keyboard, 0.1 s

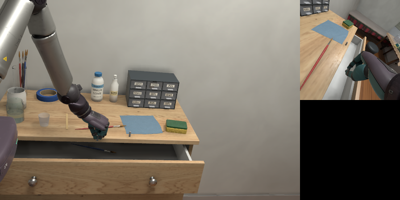R -123 662 1057, -2 99 16, 99 0 14, 0, tips 15 39 125, 16 57 126, 6 44 65, -10 42 58, -21 41 52. Camera 1513, 5 41 91, 99 -13 0

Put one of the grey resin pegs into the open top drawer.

> f24 w4
